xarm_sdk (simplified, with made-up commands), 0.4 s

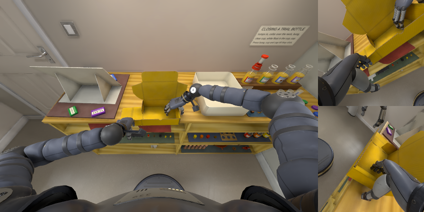R 534 -104 859, 2 -4 -100, -1 100 -4, 82, tips 14 -2 124, 21 95 125, 4 95 125, -13 96 122, -28 96 107. L 387 151 904, 0 0 -100, -100 -2 0, 67, tips 15 -6 125, 21 -87 126, 4 -88 126, -12 -89 122, -28 -90 109. Base. Head 0 52. Camera 121 -1 1460, 62 0 -78, 0 -100 0
right.set_servo_cartesian([534.3, -103.6, 859.2, -177.4, 0.9, -179.5])
right.set_gripper_position(723)
right.move_thumb(14.5, -1.7, 124.2)
right.move_index(20.7, 94.9, 125.0)
right.move_middle(3.8, 95.0, 125.0)
right.move_ring(-12.8, 95.7, 122.0)
right.move_little(-27.7, 96.0, 106.6)
left.set_servo_cartesian([386.8, 151.4, 903.8, -179.9, 0.3, -88.6])
left.set_gripper_position(592)
left.move_thumb(15.1, -6.0, 124.9)
left.move_index(21.3, -87.4, 125.7)
left.move_middle(3.8, -88.4, 125.6)
left.move_ring(-12.3, -88.7, 121.7)
left.move_little(-27.5, -90.4, 108.7)
base.move(0.0, 0.0, 0.0)
head.move(0.0, 51.7)

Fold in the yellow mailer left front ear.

right.set_servo_cartesian([534.2, -104.0, 844.6, -175.1, 0.0, -179.6])
right.set_gripper_position(789)
right.move_thumb(14.6, -2.4, 124.9)
right.move_index(20.6, 94.9, 125.0)
right.move_middle(1.0, 109.9, 125.3)
right.move_ring(-12.8, 95.9, 122.0)
right.move_little(-28.0, 95.6, 106.4)
left.set_servo_cartesian([432.3, 160.8, 891.6, -181.4, 0.3, -97.3])
left.set_gripper_position(595)
left.move_thumb(15.3, -5.7, 124.9)
left.move_index(21.3, -87.6, 125.7)
left.move_middle(3.8, -88.6, 125.6)
left.move_ring(-12.3, -89.2, 121.8)
left.move_little(-27.5, -91.0, 108.9)
head.move(0.1, 51.6)
